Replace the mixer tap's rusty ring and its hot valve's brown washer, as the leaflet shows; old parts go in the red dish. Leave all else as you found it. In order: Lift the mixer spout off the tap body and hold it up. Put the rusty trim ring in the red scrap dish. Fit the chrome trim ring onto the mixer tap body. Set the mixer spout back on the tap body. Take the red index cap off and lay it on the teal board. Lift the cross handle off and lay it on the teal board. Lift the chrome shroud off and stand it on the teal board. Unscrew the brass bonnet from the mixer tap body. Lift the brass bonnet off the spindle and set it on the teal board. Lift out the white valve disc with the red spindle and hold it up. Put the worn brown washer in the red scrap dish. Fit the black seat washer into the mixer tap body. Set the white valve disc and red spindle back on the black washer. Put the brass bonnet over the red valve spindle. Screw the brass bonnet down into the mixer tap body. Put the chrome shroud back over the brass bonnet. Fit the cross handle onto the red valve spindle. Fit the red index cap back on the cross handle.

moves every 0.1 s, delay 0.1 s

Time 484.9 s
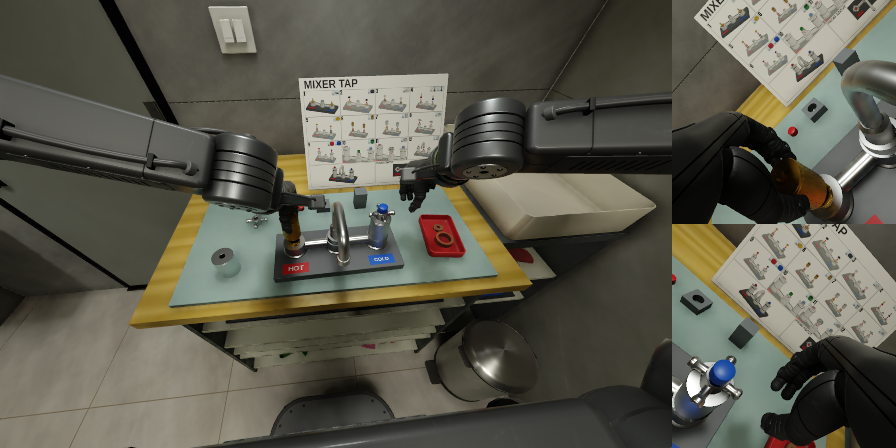C548 R536574333500600500491500600020t513523605i520556605m505556605r492534555l482533550e608519280 L477579324500600500501500400028t513482605i520442606m505441605r491464547l482464543e409507281 E494548

L500507499
L500507499
L500507499
L499506499
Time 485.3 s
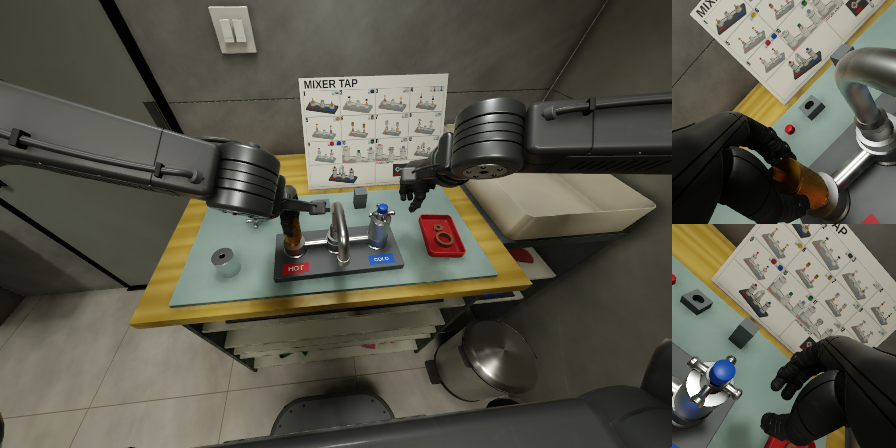C548 R536574333500600500491500600020t513523605i520556605m505556605r492534555l482533550e608519280 L477582325500600500501500400028t513482605i520442606m505441605r491464547l482464543e409509282 E494548

L499506498
L499506498
hold
hold
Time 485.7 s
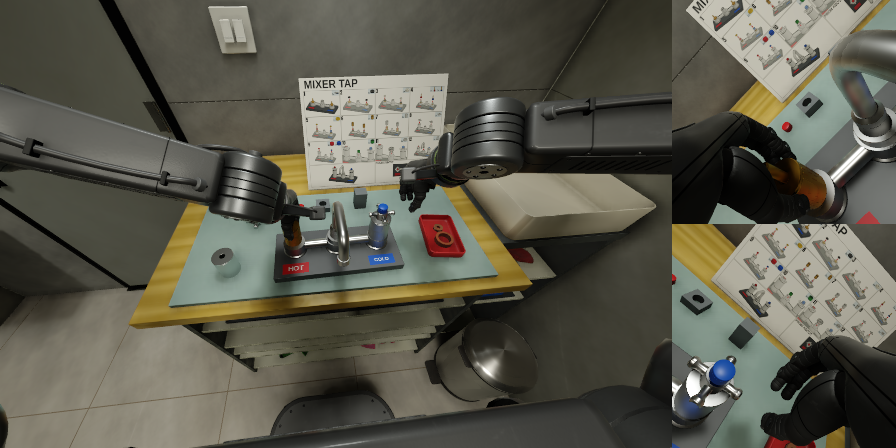C548 R536574333500600500491500600020t513523605i520556605m505556605r492534555l482533550e608519280 L477584324500600500501500400028t513482604i520442606m505441605r491464547l482464543e410510283 E494548

hold
L500501499500503500500
L500501499499509500500e495501497
L500501499499528500500
L500501499499548500500
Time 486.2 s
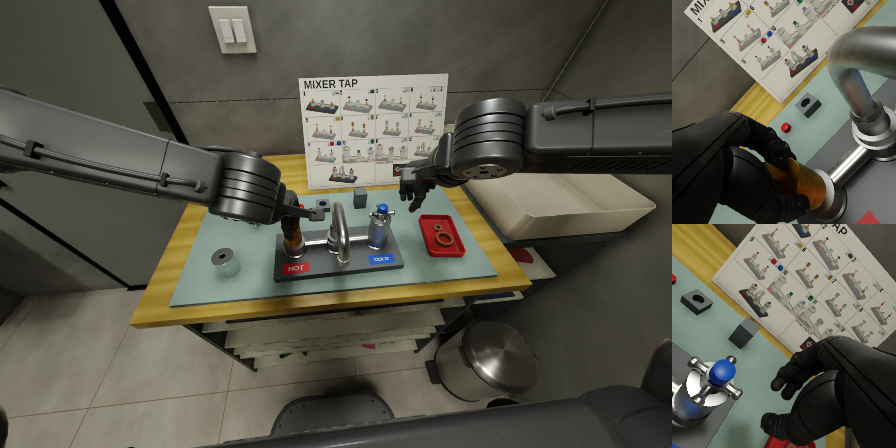C548 R536574333500600500491500600020t513523605i520556605m505556605r492534555l482533550e608519280 L477584325500600500498500400028t513482604i520442606m505441605r491464547l482464543e409510283 E494548

L499501498500561500500e462519482
L498501498500566500500
L499500499501566499500e472532494
L499500500501566498500
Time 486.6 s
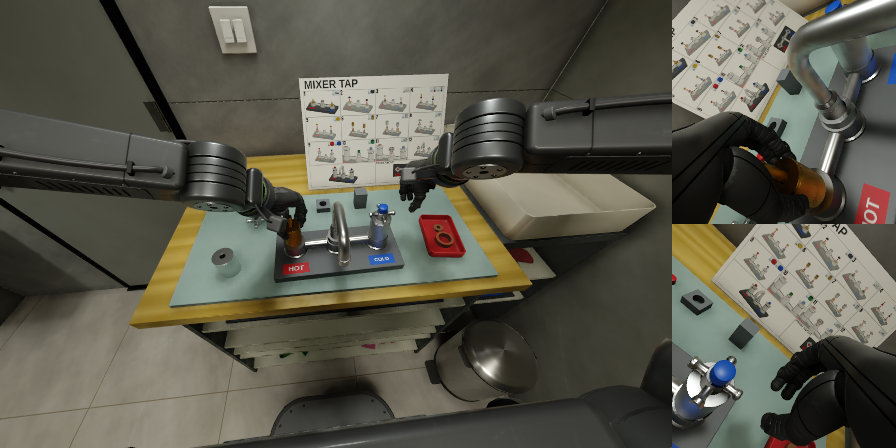C548 R536574333500600500491500600020t513523605i520556605m505556605r492534555l482533550e608519280 L477584324499600499445498417028t513482604i520442606m505441605r491464547l482464543e399515278 E494548

L499500500501567498500
L499501500500570498500
L499501500500573498500e513544530
L499501500499575498500
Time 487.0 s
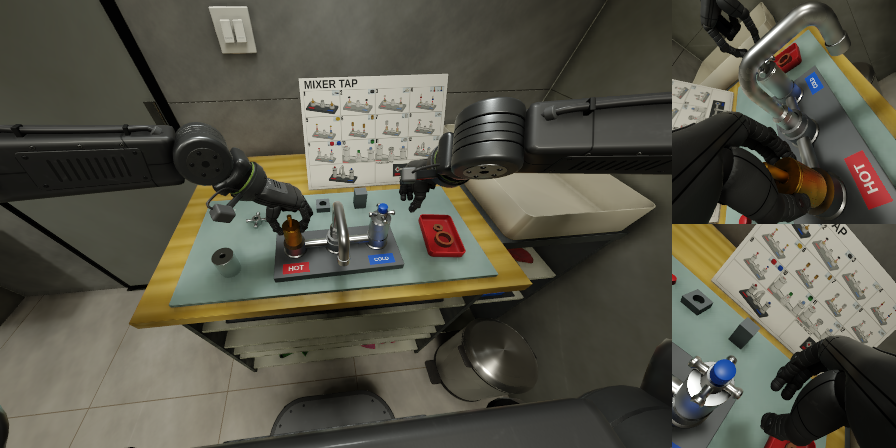C548 R536574333500600500491500600020t513523605i520556605m505556605r492534555l482533550e608519280 L477584325498600500403498475028t514482604i520442606m505441605r491464547l482464543e394529281 E494548

L499501499499567497500t500491499i499506499m500504499
L499501499499548498500t500499500i500501500m500501500
Lt500501500i500499500m500499500
L499501499500509500500t499501500i500498500m500498500
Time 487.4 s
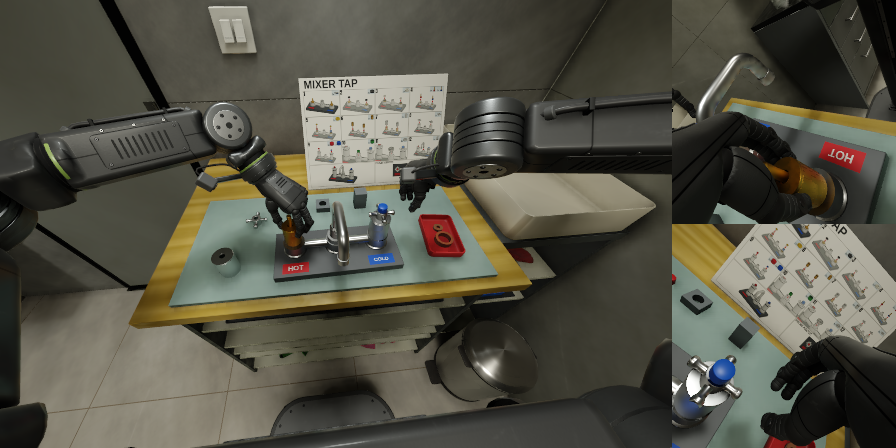C548 R536574333500600500491500600020t513523605i520556605m505556605r492534555l482533550e608519280 L477584324500600500411500546029t515483605i520441606m505441605r491464547l482464543e401539291 E494548

L499501499500489500500t499502500i500498500m500498500e494496495
L499500499500465500500t499503500i500498500m500497500
L499499499500445500500t499505500i500494500m500495500r500501502l500501501e472480472
L499499499501432500500t499503500i500495499r500502505l501502503
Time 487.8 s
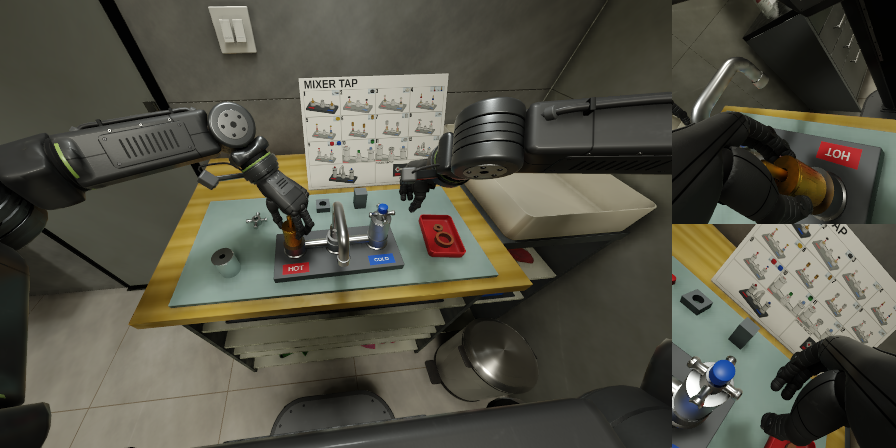C548 R536574333500600500491500600020t513523605i520556605m505556605r492534555l482533550e608519280 L477585324499600500410499543034t514485605i520439606m505438605r491464547l482464543e400538290 E494548

L500498498501429499500r500501504l501502505
L500498498501431498500t499500500r501502504l500501503e493453472
L501497498501435498500r500500504
L501498498500437498500r500500504l500500501e513460490
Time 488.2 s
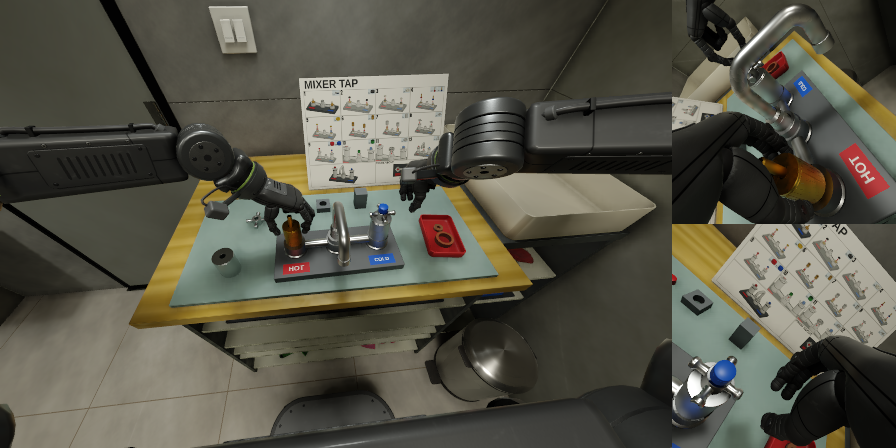C548 R537574333500600500491500600020t513523605i520556605m505556605r492534555l482533550e608519280 L477585325498600500405498469041t513488605i520434605m505434605r491466551l482467547e394527280 E494548

L501498498500436498500
L501499499501433499500l500500501
L501498501502430499500t500499500i500501500m500501500l501501503
L501497501503441499500t500495500i500505500m500505500
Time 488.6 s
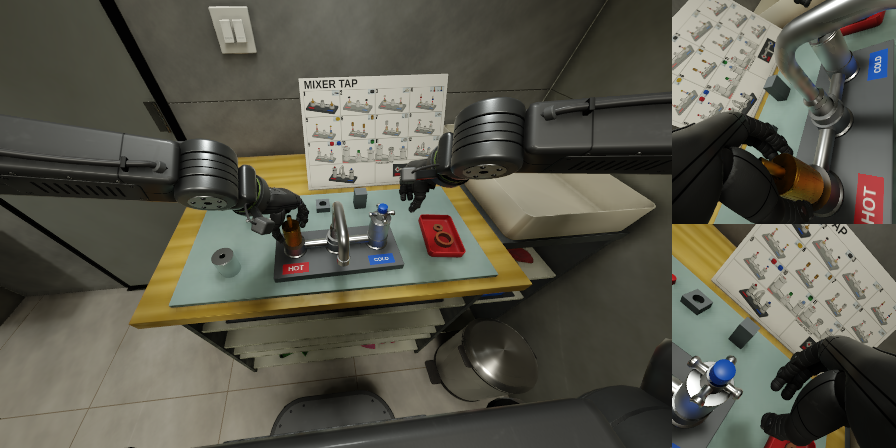C548 R536574333500600500491500600020t513523605i520556605m505556605r492534555l482533550e608519280 L477585324499600498448497415041t513488605i520434605m505434605r492466555l482467548e398516278 E494548

L501497501503459500500
L500498500502480500500t500495500i500505500m500505500
L499499499501496500500t500495500i500504500m500505500
L499500499500519500500t500500499i500504500m500505500e486505493
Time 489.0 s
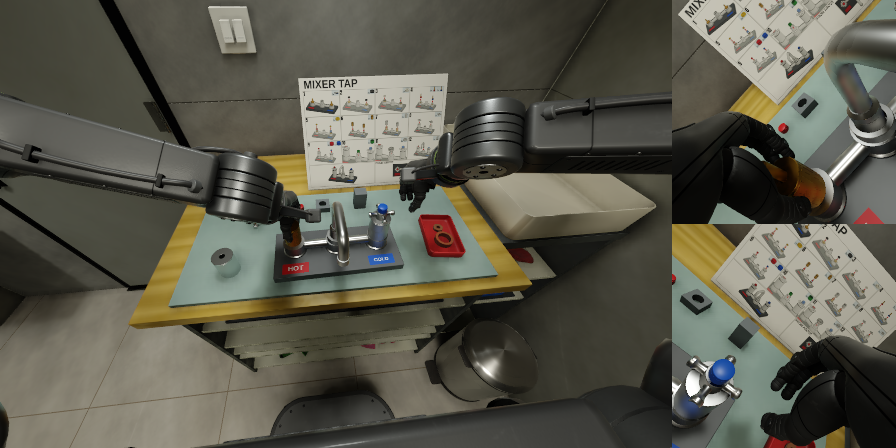C548 R536574333500600500491500600020t513523605i520556605m505556605r492534555l482533550e608519280 L477585325500600500498500400033t513484605i520438605m505439605r492466555l482468550e408512283 E494548

L499500499499542500500i500504500m499500500
L499500499499558500500t500495499i499501500m500502499e464517481
L499500498500565500500t500488498i499503499m500504498r500500498l500499499
L499499499501566499500t501483497i499505499m500507498l500500498
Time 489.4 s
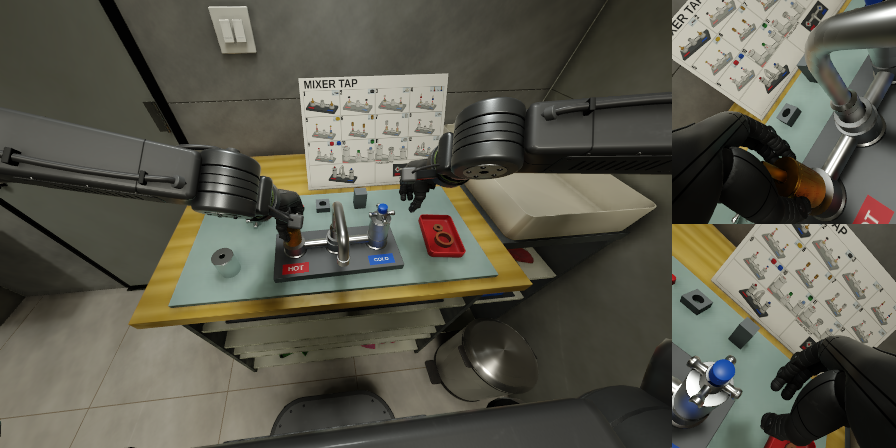C548 R536574333500600500491500600020t513523605i520556605m505556605r492534555l482533550e608519280 L477585324499600498466498406031t513484604i520440605m505440605r492466555l482468550e401514280 E494548

L499499500501566498500i499508499m500508498r500500497e476542501
L500499500501566498500t500486497i499509498m500509497l501500498
L500499500500568498500r500500498l501500498
L500499500500572498500i499508498r500500498
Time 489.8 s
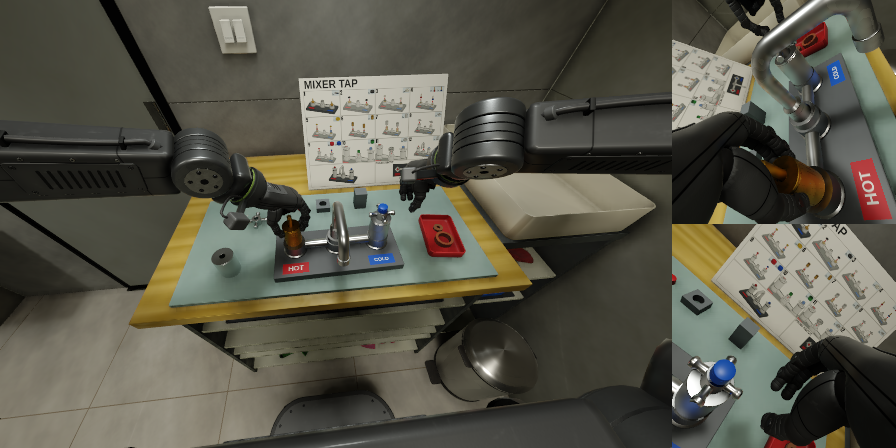C548 R536574333500600500491500600020t513523605i520556605m505556605r492534555l482533550e608519280 L477585324498600499412498453029t513481604i520440605m505440605r492466553l482467548e393525279 E494548

L500499499499574498500m500508498r500500498l500500498e523536533
L500499499499571497500t499490498i499506499m500505499e532524534
L500499499499554497500t500497500i500502500m500502500r500500501l500500501
L500499499499533498500t500501500i500499500m500500499
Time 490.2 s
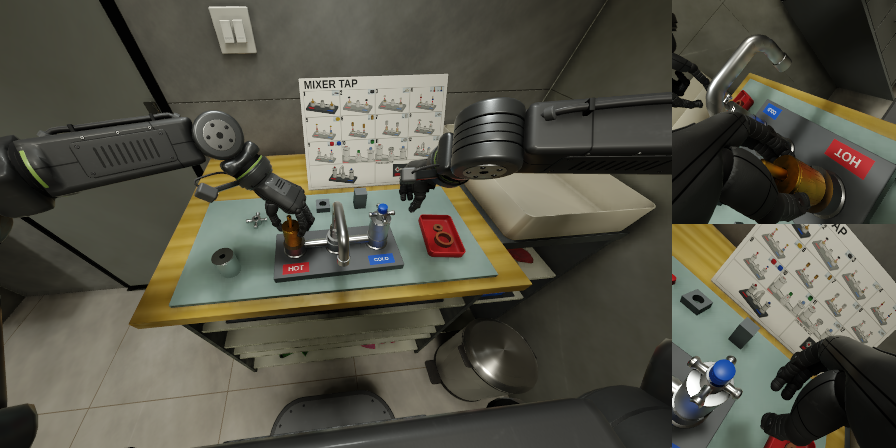C548 R536574333500600500491500600020t513523605i520556605m505556605r492534555l482533550e608519280 L477585325498600500404498529029t514481604i520440605m505440605r492466551l482467546e398538288 E494548

L500499498500513499500t500501500i500499500m500499500
L500499498500496500500t499502500i500498500m500498500
L500499498500472501500t499502500i500498500m500497500e484492486
L499500499500450501500t499504500i500496500m500496500
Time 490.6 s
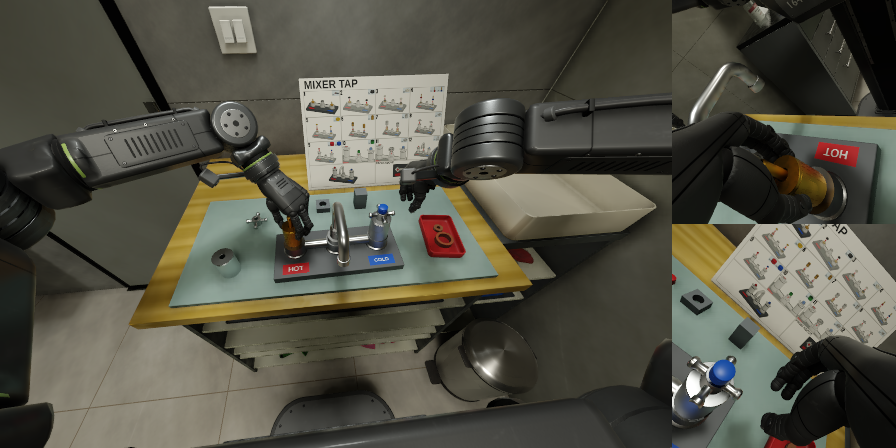C548 R536575333500600500491500600020t513523605i520556605m505556605r492534555l482533550e608519280 L477585324501600500415500553032t514483605i520438605m505439605r492466552l482467547e402539291 E494548

L499500499500434500500i500497500e472474468
L499499498500429499500r500500501l500500501
L500498498501430498500m500499500r500500502
L501497498501434498500l500500502e504447477
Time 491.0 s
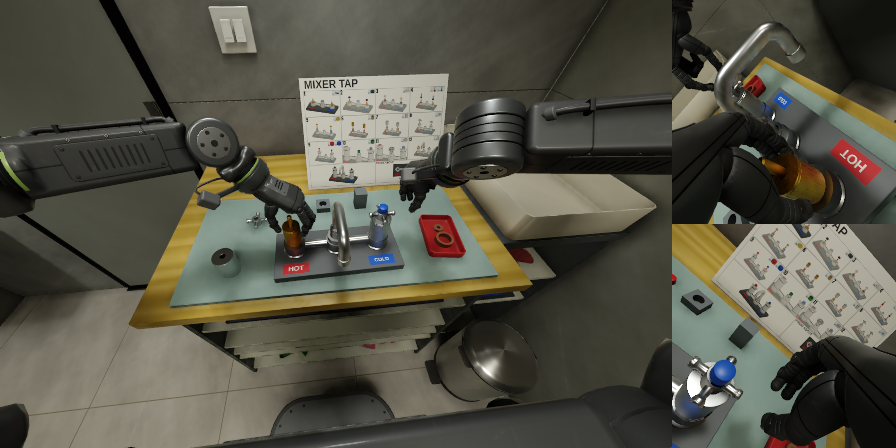C548 R536574333500600500491500600020t513523605i520556605m505556605r492534555l482533550e608519280 L477585325498600500400498494040t513487605i520435605m505435605r492466552l482467547e395532283 E494548

L501498497501437498500r500500502e511456487
L501498498500438498500
L501498499501436498500l500500501
L501498501501432499500r500500501
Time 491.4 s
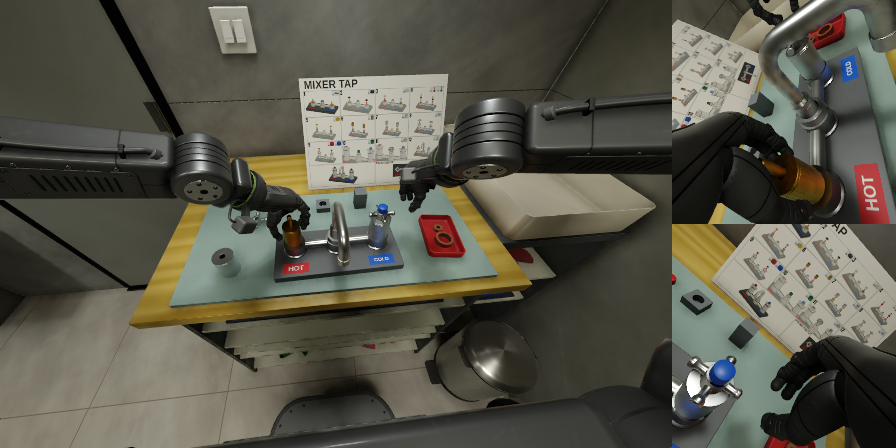C548 R536574333500600500491500600020t513523605i520556605m505556605r492534555l482533550e608519280 L476585324498600499429498429040t513487605i520434605m505434605r492466555l482467549e396518277 E494548

L501498501502436499500t500495500i500505500m500505500
L501497501502452500500e535485517
L501498500502472500500t500495500i500505500m500505500
L500498499501490501500t499495500i500506500m500505500
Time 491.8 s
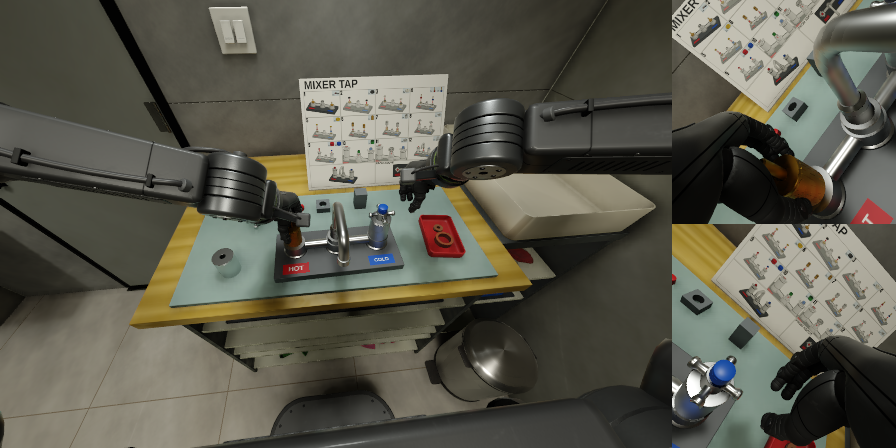C548 R536575333500600500491500600020t513523605i520556605m505556605r492534555l482533550e608519280 L477585324500600499490499401034t513484605i520438605m505438605r492466556l482467550e406512282 E494548

L499499499501509500500t500500499i500506500m500505500
L499500499500533500500t501499500i500501500m500501500
L499500498500553500500t501492499i499503499m500503499r500500499l500500499e464517482
L499500497499563500500t501485497i499505498m500504498r500500497l501500498
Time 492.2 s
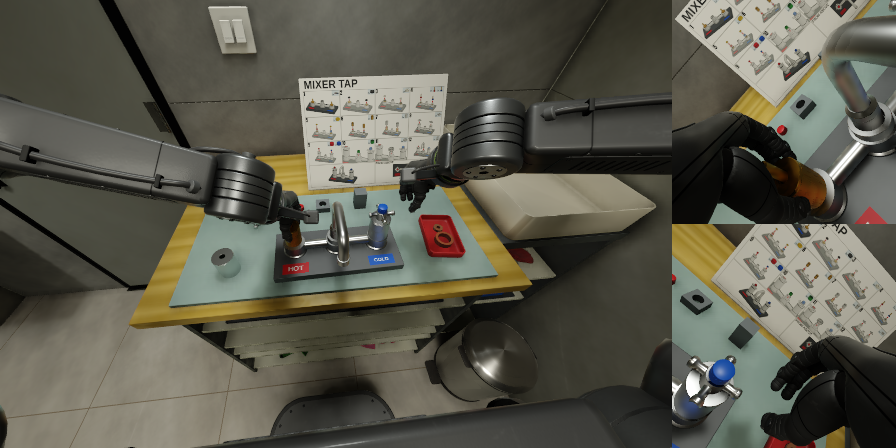C548 R536575333500600500491500600020t513523605i520556605m505556605r492534555l482533550e608519280 L477585325500600500488500401031t513484604i521441606m505441606r492466556l482467550e406512282 E494548

L499499498500566499500t501483496i499508498m500507497
L499499500501566499500t500486497i499509498m500508497l501500498e474535496
L500499501501565498500t500488497i498510498m500509497r500500498l501500498
L500499500501567498500r500500498
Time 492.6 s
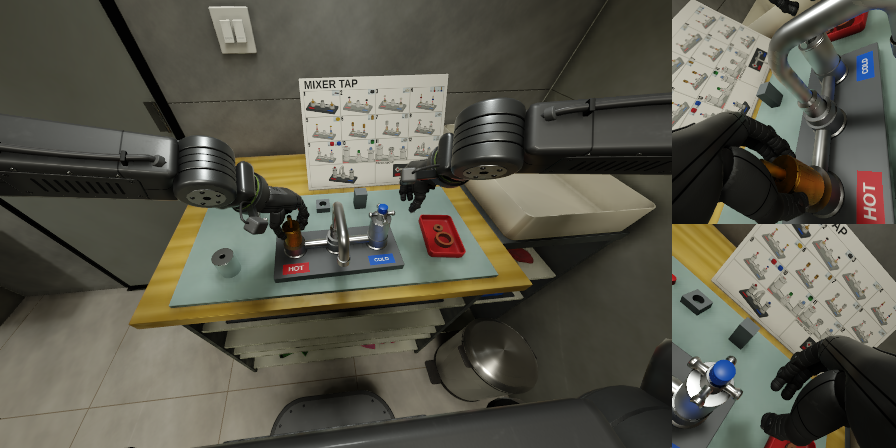C548 R536574333500600500491500600020t513523605i520556605m505556605r492534555l482533550e608519280 L477585324498600498426497432028t513480604i521440605m505440605r492466553l483467548e396519278 E494548

L500499500500570498500m500508498r500500498l500500498
L500499500499574498500i499509498r500500498l500500498e517541531
L500499499499575498500t499488497i499508498m500507498
L500499499499561497500t499495499i500504499m500503499l501500500
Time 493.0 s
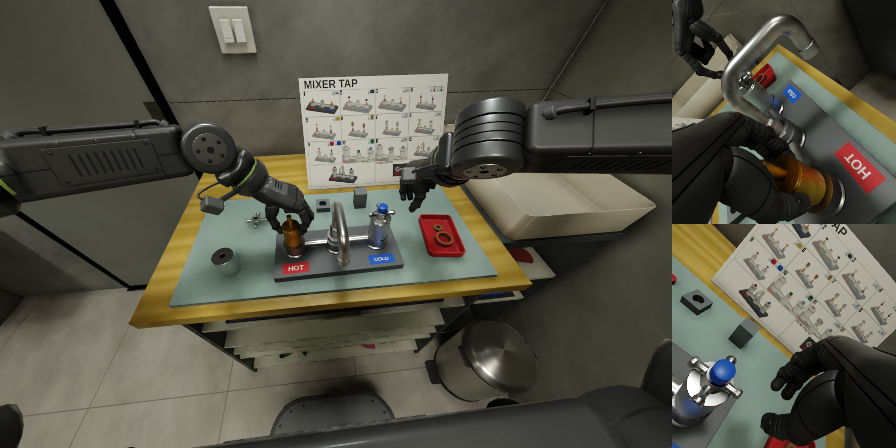C548 R536574333500600500491500600020t513523605i520556605m505556605r492534555l482533550e608519280 L477585325497600500400497501028t514481604i520440605m505440605r492467551l483467546e395534284 E494548

L500499499499542498500t500501500i499500500m500500499r500500501l500500501
L500499499499522499500t500501500i500499500m500499500e515504512
Lt499502500i499498500m500498500l500500501
Lt499502500i500498500m500498500
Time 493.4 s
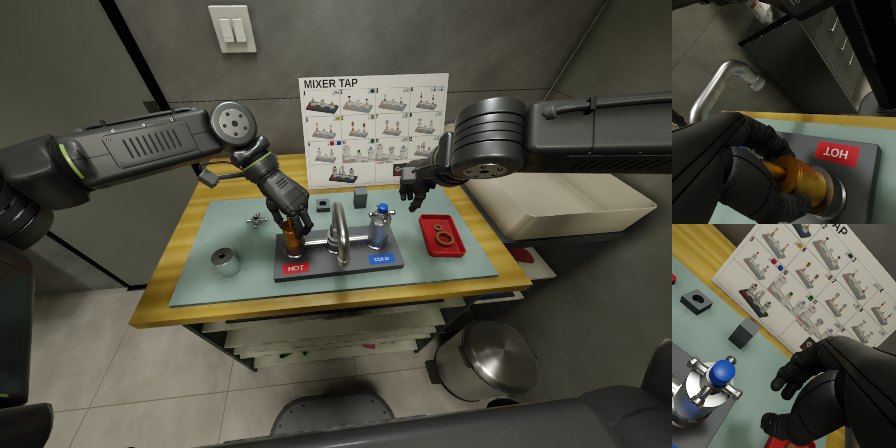C548 R536574333500600500491500600020t513523605i520556605m505556605r492534555l482533550e608519280 L477585324500600500416500554031t514483604i520439606m505439605r492467551l482467546e403540292 E494548

Lt499504500i500496500m500496500
Lt499504500m500496500r500500502l500500501
Lr500500503l500500502
L499499499500499500500l500500503
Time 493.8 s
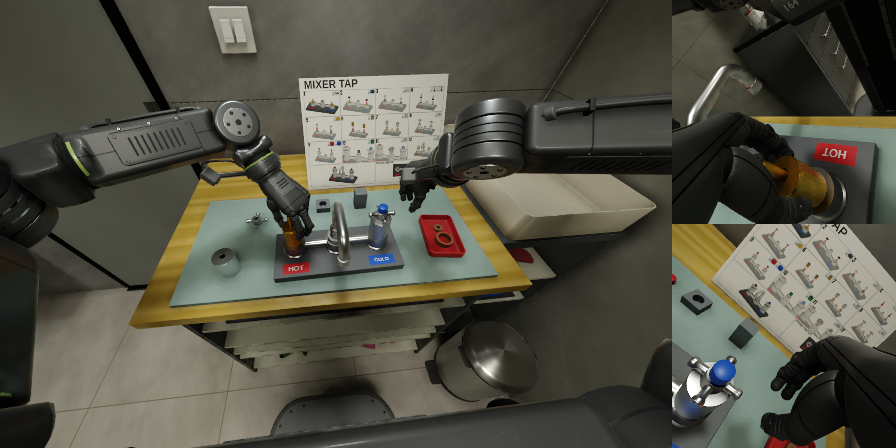C548 R536574333500600500491500600020t513523605i520556605m505556605r492534555l482533550e608519280 L477585324500600500417500556038t513486604i520435606m505436605r492467552l482467546e403539292 E494548

L499499499500497500500
L499499499500488500500r500500501
L500500499500468500500r500500501l500500501
L500500498500447500500e471485473
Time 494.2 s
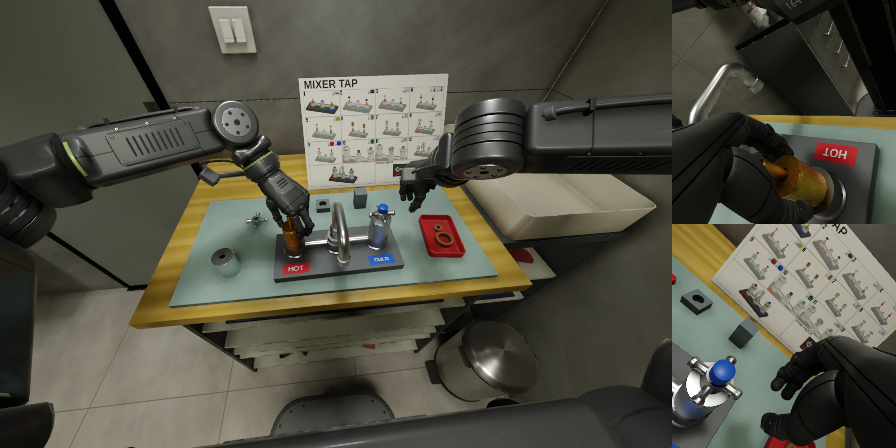C548 R536574333500600500491500600020t513523605i520556605m505556605r492534555l482533550e608519280 L477585325500600500415500553041t513487604i520434605m505434605r492467554l482467549e403539292 E494548

L499499498501433500500
L499498498501429499500e478463467
L500498498501431498500
L501498498501434498500
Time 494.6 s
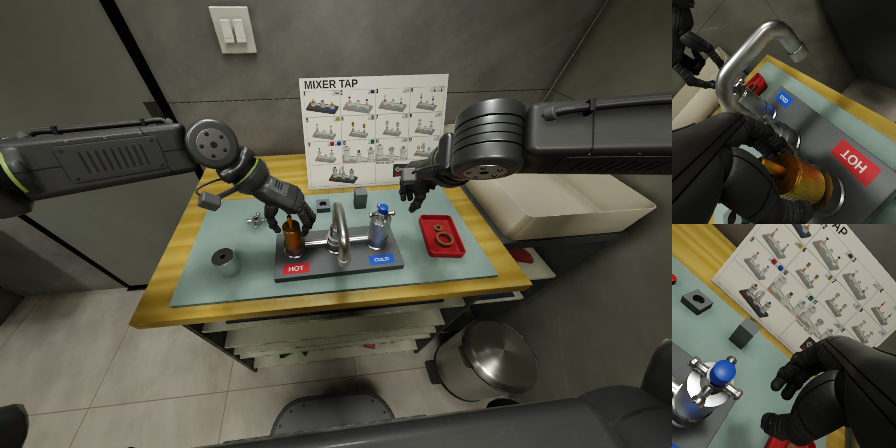C548 R537574333500600500491500600020t513523605i520556605m505556605r492534555l482533550e608519280 L477585325498600500400498491041t513488604i520434605m505434605r492467555l482467550e394533283 E494548

L501499497500437498500e510460488
L501498498500437499500
L501498499501434499500
L501498501502430499500
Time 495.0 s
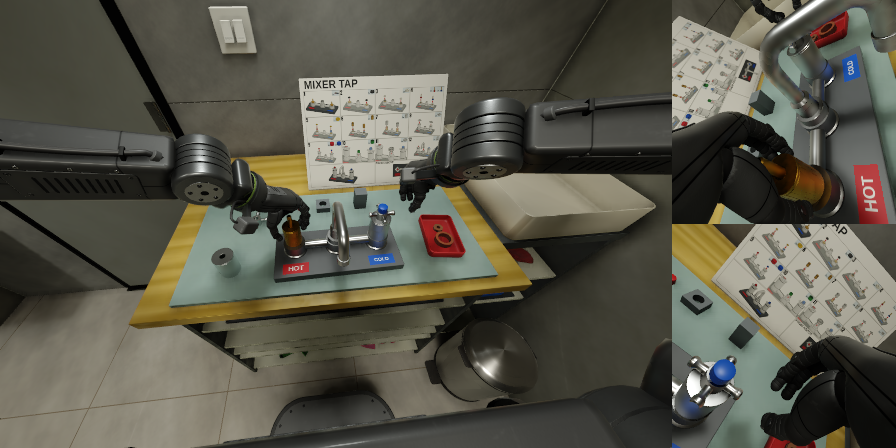C548 R536574333500600500491500600020t513523605i520556605m505556605r492534555l482533550e608519280 L476585324498600498431498428041t513488604i520434605m505434605r492467555l482467550e396519278 E494548

L501497501503438499500t500495500i500505500m500505500
L501498501503455499500
L500498500502476500500t500495500i500506500
L499499499501493500500t500496500i500506500m500505500
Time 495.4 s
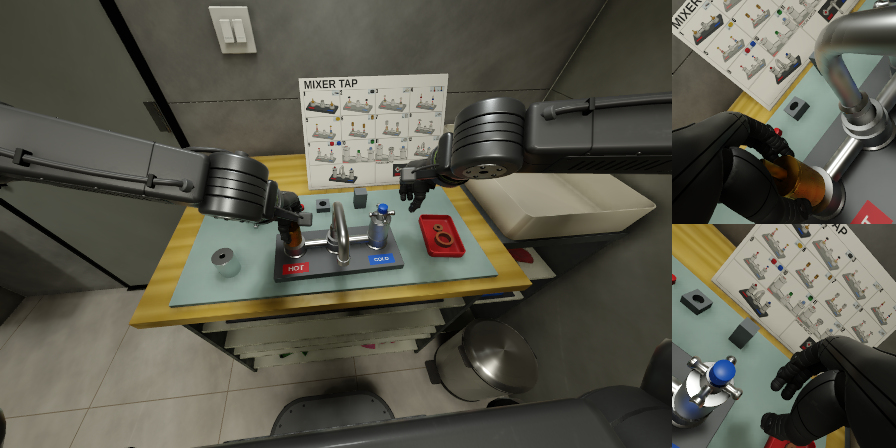C548 R536574333500600500491500600020t513523605i520556605m505556605r492534555l482533550e608519280 L477585324500600499491499400034t513485605i520438606m505438605r492467555l482467550e406513283 E494548

L499499499500513500500t500501500i500506500
L499500499500537500500i500501500m500505500e473512487
L499500498499556501500t500494499i499503499m500501499
L499500497500566500500t500487497i499505498m500503498r500499498l500499498
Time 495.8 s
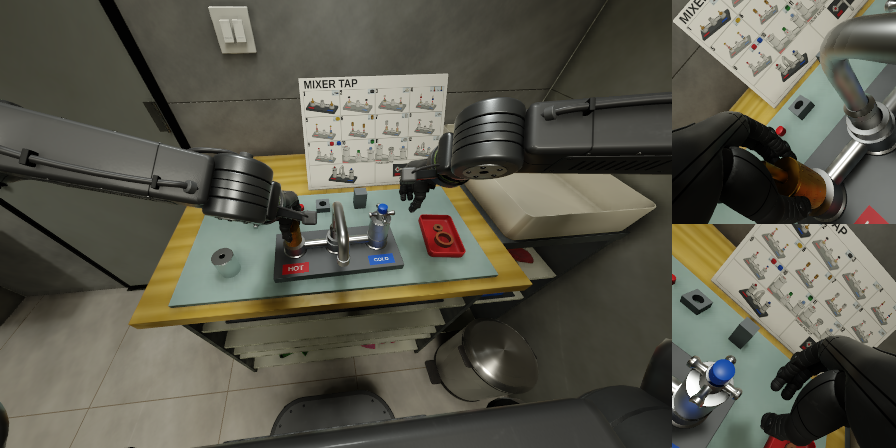C548 R536574333500600500491500600020t513523605i520556605m505556605r492534555l482533550e608519280 L477585325500600500485500401031t513485605i521441606m505441605r492467555l482467550e404514282 E494548

L499500498500568499500t501483497i499509498m500506498r500500497l501500498
L500499500501567498500t501487497m500509497e475541498
L500499501501567498500t501489498i498511498r500500498l501500498
L499499500501569498500r500500498
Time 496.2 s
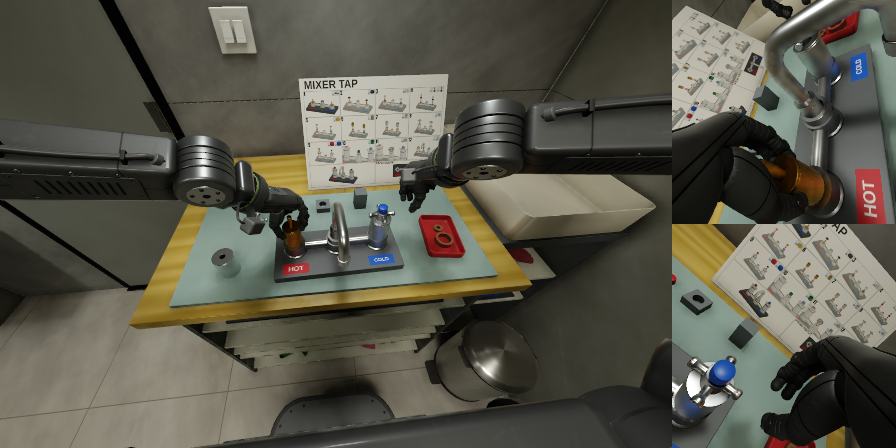C548 R536575333500600500491500600020t513523605i520556605m505556605r492534555l482533550e608519280 L477585324498600499423498436028t513481604i521440606m505440605r492466553l483467548e395521278 E494548

L499499499500572498500t500487497m500507498r500500498l500500498
L499499499499574498500r500500498l500500498e523532532
L500499499499573497500t499490498i499507498m500505499
L500499499499556497500t500497500i500503500m500502500r500499500l500500501
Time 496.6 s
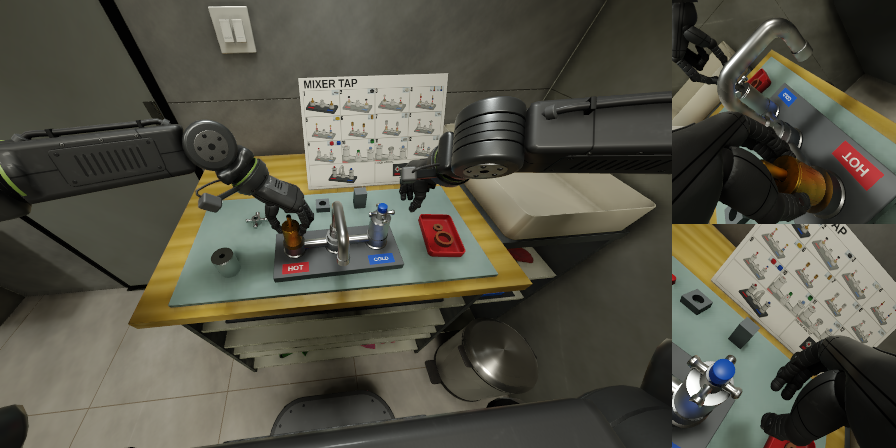C548 R536574333500600500491500600020t513523605i520556605m505556605r492534555l482533550e608519280 L477585325497600500400497507028t514481604i520441606m504441605r492467550l483467546e395536285 E494548

L500499499499536498500t500501500i500499500m500500499r500500501e522506518
L500499499500515499500t500501500m500499500
L500499499500498500500t500502500i500498500m500498500
L499499498500474500500t500503500i500498500m500498500
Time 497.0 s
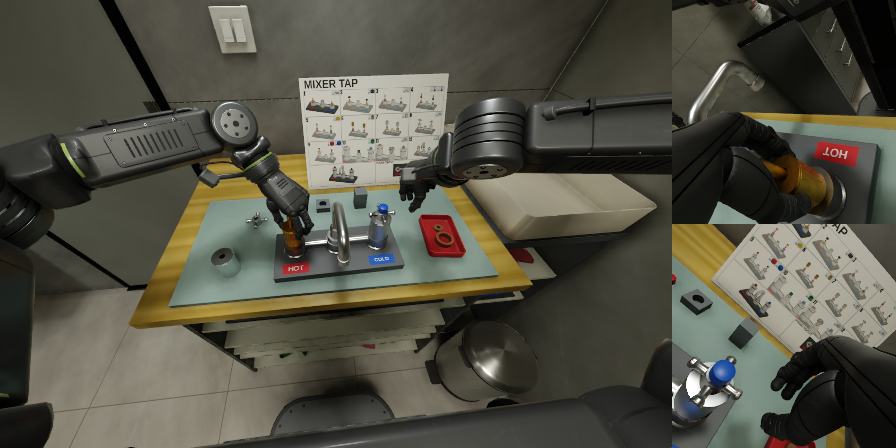C548 R536574333500600500491500600020t513523605i520556605m505556605r492534555l482533550e608519280 L477585324500600500416500554031t514483605i520439606m504439605r492466551l482467547e403539292 E494548

L499499499500452500500t499505500i500494500m500495500r500500501e474487476
L499499499500436500500t499504500i500495500m501496500r500500502l500500501
L499499498500429499500t499502500i500497499r499500503l500500502
L500498498501430498500l500500502e487457470
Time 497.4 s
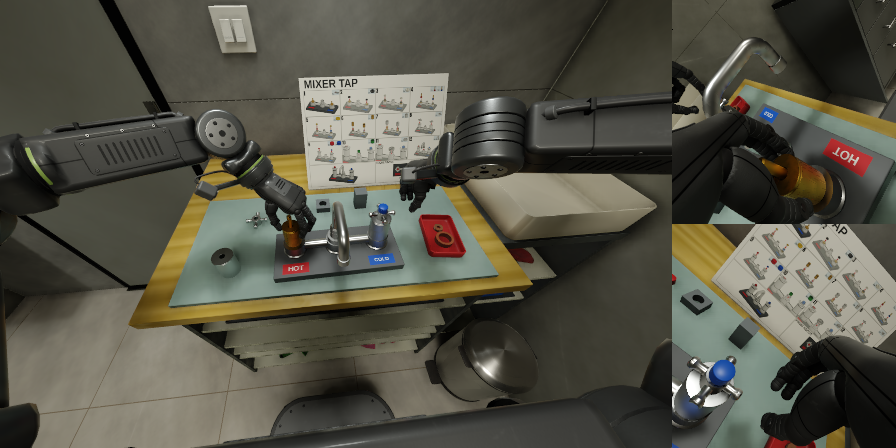C548 R536574333500600500491500600020t513523605i520556605m505556605r492534555l482533550e608519280 L477585325498600500401498516040t514487605i520434606m504435605r492467552l482467547e397535286 E494548

L501498498501433498500t499500500
L501498497501436498500r500500502l500500502e510458487
L501498497500437499500
L501498499501435499500
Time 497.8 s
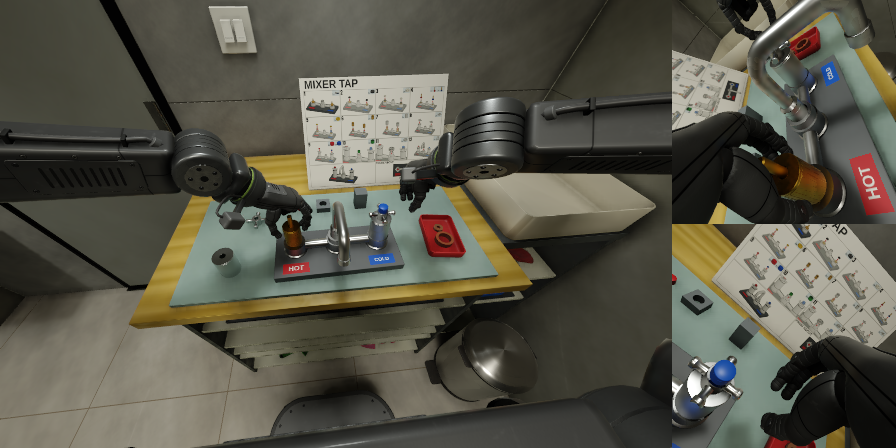C548 R536574333500600500491500600020t513523605i520556605m505556605r492534555l482533550e608519280 L477585325498600500418498443041t513487605i520434605m505434605r491467554l482467549e394522278 E494548

L501498500502431499500
L501498501503435499500t500495500i500504500m500504500
L501498501503451499500i500505500m500505500
L500498500502472500500t500495500
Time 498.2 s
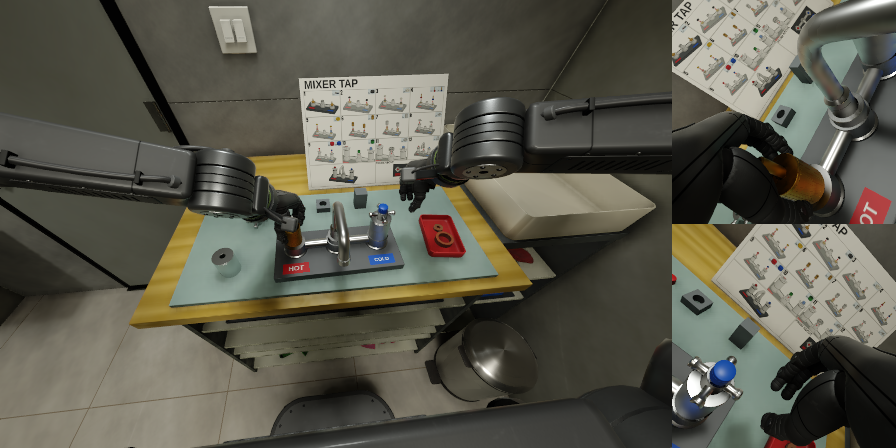C548 R536574333500600500491500600020t513523605i520556605m505556605r492534555l482533550e608519280 L477585324499600499476498403040t513487605i520434605m505435605r492467555l482467550e403514281 E494548

L500499500501490500500t500495500i500505500m500504500
L499499499500509500500t500498500i500504500m500505500
L499500499500533500500t500501500i500504500m500499500e477510488
L499500499499553500500t500498499i499500500m500501500
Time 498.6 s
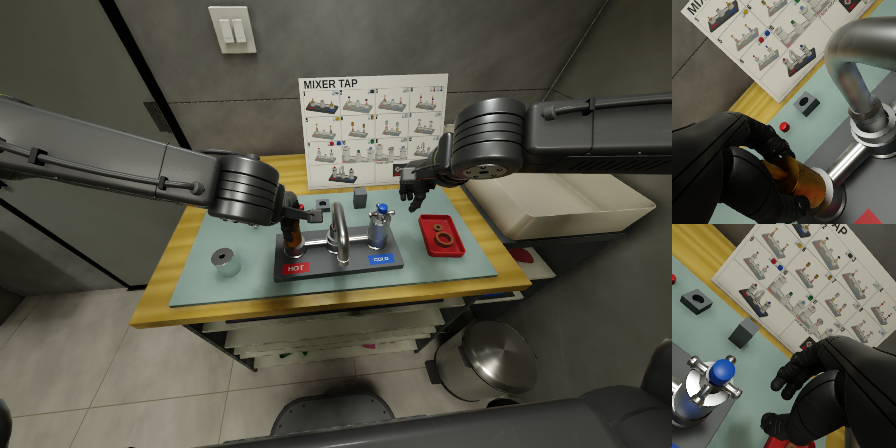C548 R536574333500600500491500600020t513523605i520556605m505556605r492534555l482533550e608519280 L477585325500600500497500400031t513483605i520440605m505439605r492467555l482467550e407513284 E494548

L499500498499564500500t500491498i499502500m500503499r500500499l500500499
L499499499500568499500t500485497i499505499m500507498r500500498l501500498
L499499500501567498500t500484496i499508498m500508497r500500497e474537496
L499499501502566498500t500486497i499509498m500509497l501500498
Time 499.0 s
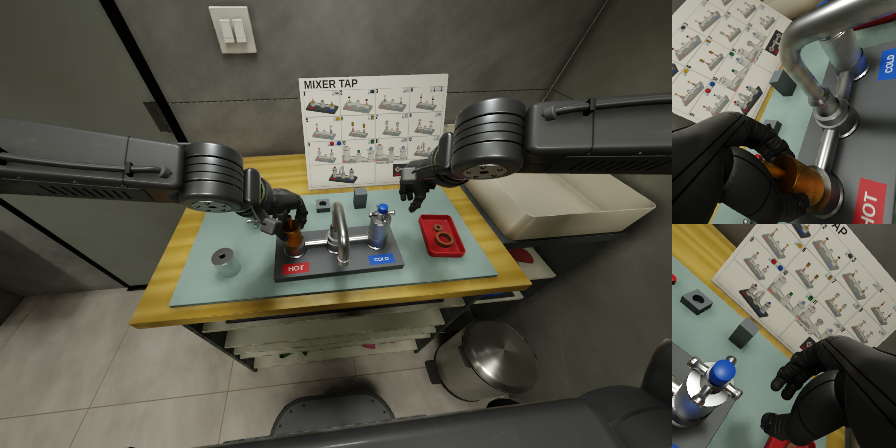C548 R536574333500600500491500600020t513523605i520556605m505556605r492534555l482533550e608519280 L477585324498600498439497421029t513481604i520439605m505439605r492467555l482467549e397518278 E494548

L499499501501568498500r500500498l501500498
L500499500500571498500r500500498
L500499500499574498500t499486497r500500498l500500498e520536531
L500499499499575497500t498488497i499507498m500507498
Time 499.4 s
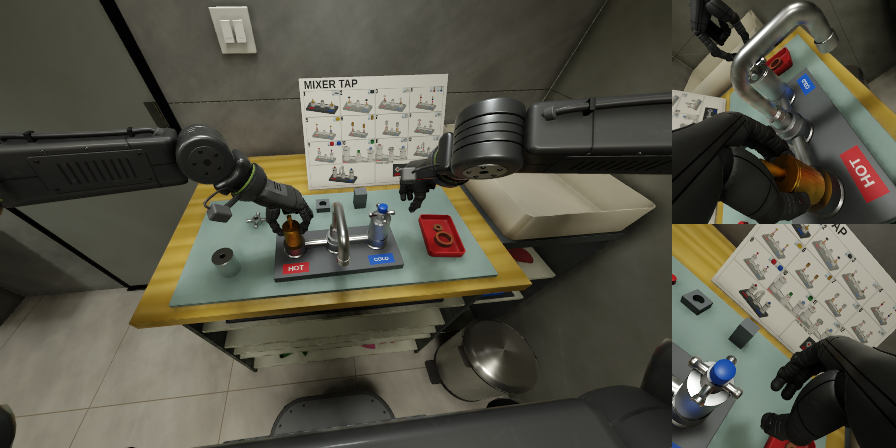C548 R536574333500600500491500600020t513523605i520556605m505556605r492534555l482533550e608519280 L477585325497600500402497483028t514481604i520440605m505440605r492467552l483467547e393532282 E494548

L500498499499560497500t499495499i500503499m500503499l500500499e531515529
L501498499499540497500t500501500i500499500m500499500r500500501l500500501
L501498499499518499500t500501500
L500499498500503499500t500502500i500498500m500498500
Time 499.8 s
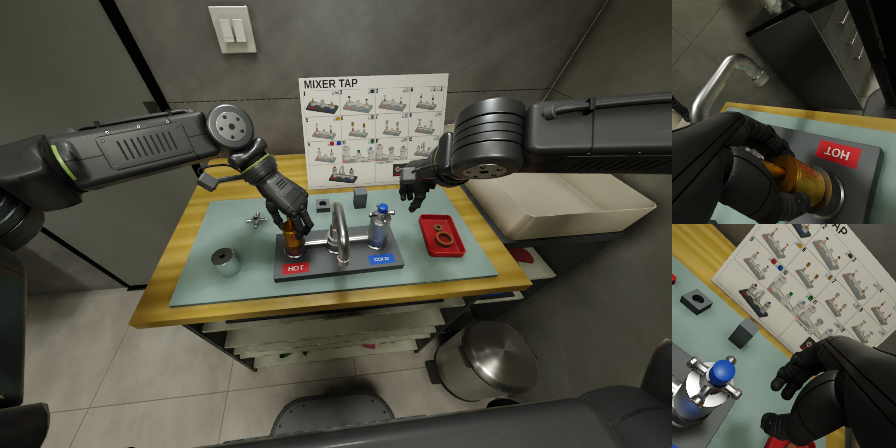C548 R536574333500600500491500600020t513523605i520556605m505556605r492534555l482533550e608519280 L477585324500600500413500549030t514481604i520439605m506439605r492467551l482467546e402539291 E494548

L500499498500479500500t499502500i500498500m500498500
L500500499500456500500t499504500i500496500m500496500e475490478
L499499499500438500500t499504500
L499499499500430500500m500498500r500500501l500500501e475467467
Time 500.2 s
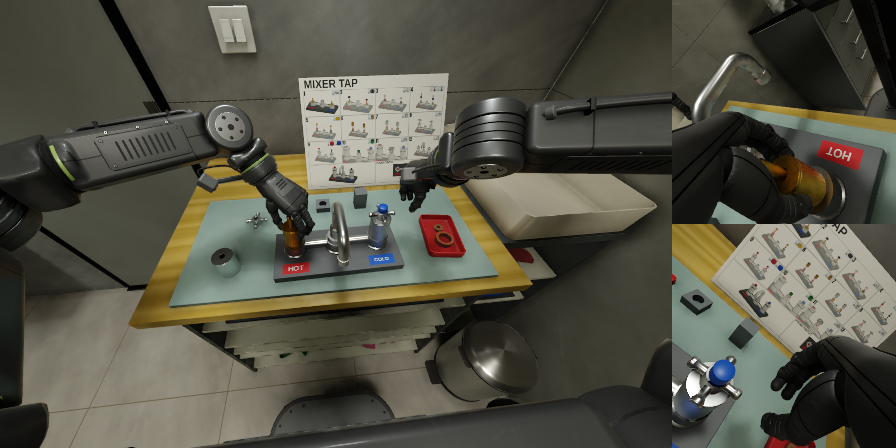C548 R536574333500600500491500600020t513523605i520556605m505556605r492534555l482533550e608519280 L477585324499600500407499537035t514484605i520436605m506436605r492467552l482467547e399538289 E494548

L500498498501430499500r500500502
L501498498501433498500t499501500l500500501
L501498497501436498500t499500500l500500501e508455484
L501498497500437498500r500500501l500500501e514466495
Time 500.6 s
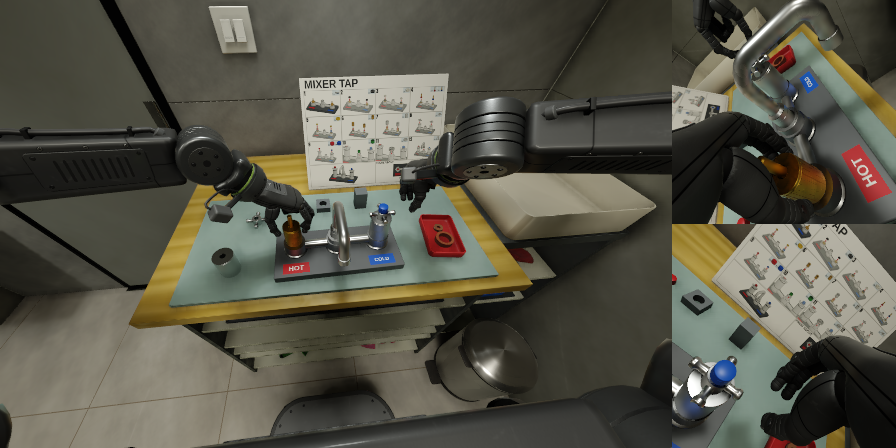C548 R536574333500600500491500600020t513523605i520556605m505556605r492534555l482533550e608519280 L477585325498600500408498462040t514487605i520434605m506434605r492467553l482467548e394526279 E494548

L501498498501435498500r500500501l500500501
L501498500501431499500l500500501
L501498501502432499500t500496500i500503500m500503500r500499501e540480521
L501497501503448500500t500495500i500505500m500505500l501500501
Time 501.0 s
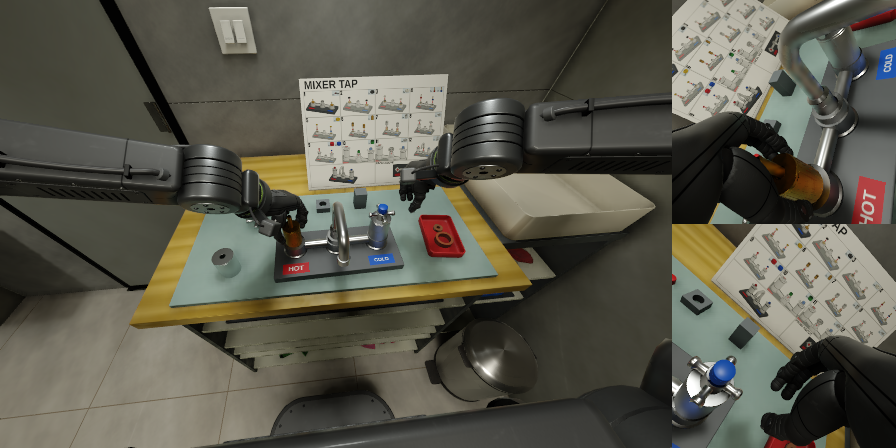C548 R536575333500600500491500600020t513523605i520556605m505556605r492534555l482533550e608519280 L477586324499600498455498411040t513487605i520434605m506434605r492467554l482467549e399517279 E494548

L500498500502467500500
Lt500495500i500505500m500505500
Li500505500m500505500
Lt500501500i500505500m500501500
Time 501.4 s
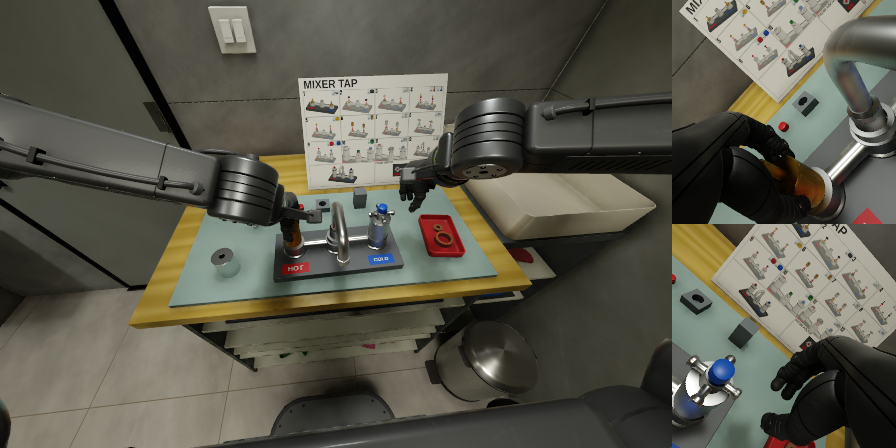C548 R536574333500600500491500600020t513523605i520556605m505556605r492534555l482533550e608519280 L477585324500600500500500400032t513483605i520439605m506439605r492466555l482467550e408512284 E494548

Lt500496499i499501500m500502499
Lt500489498i499503499m499504498r500500498l500500498
Lt501483496i499506498m499507497
L499499499500501500500r500500497
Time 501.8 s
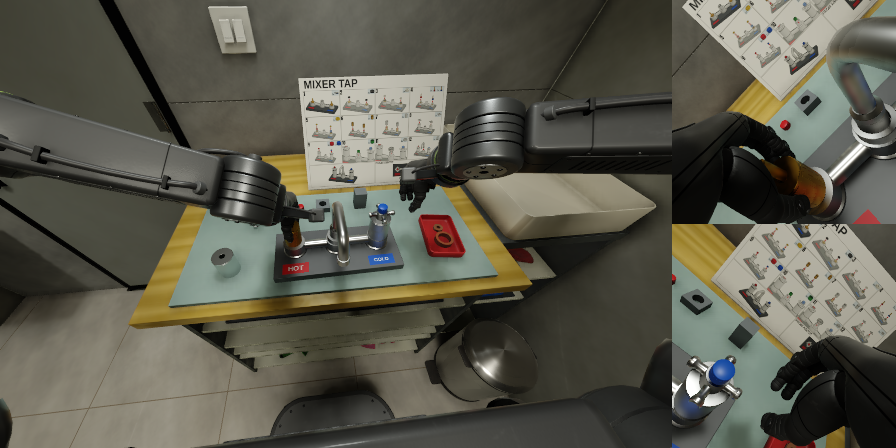C548 R536574333500600500491500600020t513523605i520556605m505556605r492534555l482533550e608519280 L477585324500600500501500400029t513482604i520440605m505440605r492466554l482467549e408512284 E494548

L499499499500504500500i499508498m500508498l500500498
L499499500500519500500r500500498
L499499499500541500500r500500498l501500498e470513485
L499500499500558500500r500500498l501499498
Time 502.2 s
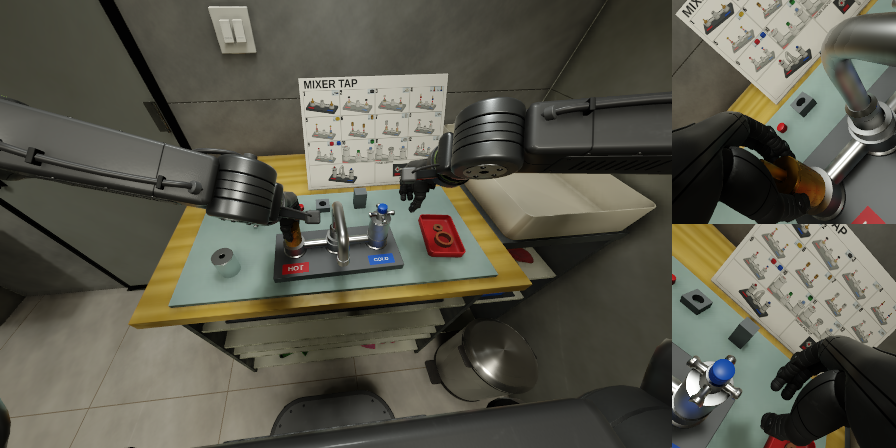C548 R536574333500600500491500600020t513523605i520556605m505556605r492534555l482533550e608519280 L477585324500600499491499400028t513482604i520441605m505440605r492466552l482467547e407513283 E494548

L499500499500565500500
L499499499501566499500r500500498l500500498
L500499500501565498500e477539499
L499499500501565498500
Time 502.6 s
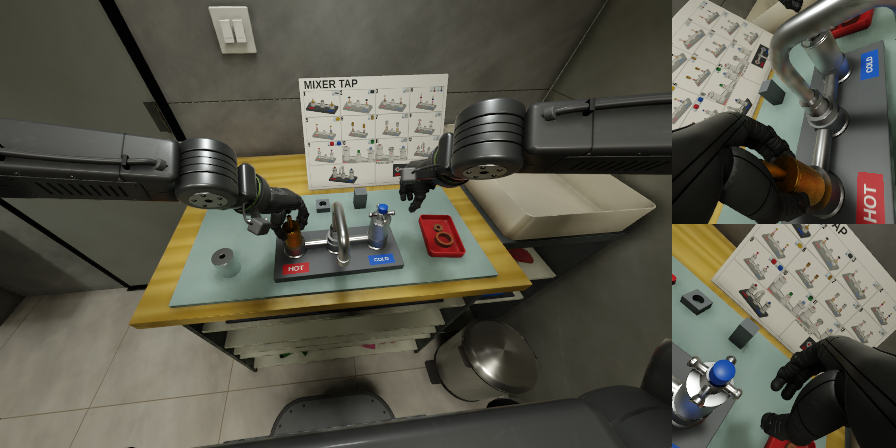C548 R536574333500600500491500600020t513523605i520556605m505556605r492534555l482533550e608519280 L477585324498600499429498430028t514481604i520440605m505440605r492466550l483466545e396519278 E494548

L499499500500568498500t499485497r499499498l500499499
L500499500500572498500
L500499499499575498500e522535532
L500499499499572497500t498489497i499506499m500506498e533524535
